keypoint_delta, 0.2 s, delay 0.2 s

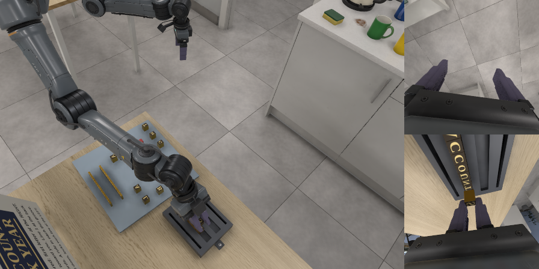R 61 840 299, 38 87 -32, 73 -7 68, 19. L -34 858 1102, 0 100 0, -23 0 97, 94. Base. Camera 932, 6 80 59, 100 -7 0

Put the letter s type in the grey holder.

R515529479511499508499499497 L500500500500500500500500500 B500500500
